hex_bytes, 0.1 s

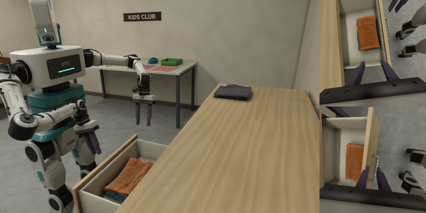R -350 633 999, 28 95 -13, -86 31 41, 28. L -114 561 1178, -7 96 -27, -91 5 41, 60. Base. Camera 1436, -1 36 93, 100 3 0

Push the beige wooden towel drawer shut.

7E48688338377F6807C7B7C48147D07FD8337F588D800800800
